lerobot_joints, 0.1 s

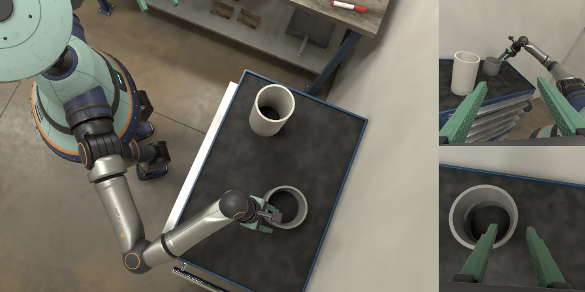R joints -32 84 49 105 -116 87 50, 417 -575 1095, 41 -36 -84, -66 -75 -1, 46. L joints 54 33 -8 126 -72 74 21, 332 53 1307, 8 -98 -16, -89 -14 43, 80. Torso joints 388. Camera 281 -492 2145, 7 17 -98, 93 -36 1
{"right_j1.pos": -31.5, "right_j2.pos": 84.3, "right_j3.pos": 49.4, "right_j4.pos": 105.2, "right_j5.pos": -115.9, "right_j6.pos": 86.9, "right_j7.pos": 49.6, "right_grip.pos": 58, "left_j1.pos": 54.2, "left_j2.pos": 32.8, "left_j3.pos": -8.2, "left_j4.pos": 126.2, "left_j5.pos": -71.9, "left_j6.pos": 73.8, "left_j7.pos": 20.8, "left_grip.pos": 100, "t1.pos": 388.0}

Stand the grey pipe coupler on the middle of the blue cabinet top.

{"right_j1.pos": -32.0, "right_j2.pos": 85.4, "right_j3.pos": 48.3, "right_j4.pos": 103.8, "right_j5.pos": -115.4, "right_j6.pos": 86.4, "right_j7.pos": 50.6, "right_grip.pos": 58, "left_j1.pos": 54.3, "left_j2.pos": 32.8, "left_j3.pos": -8.2, "left_j4.pos": 126.2, "left_j5.pos": -71.9, "left_j6.pos": 73.8, "left_j7.pos": 20.9, "left_grip.pos": 100, "t1.pos": 388.0}
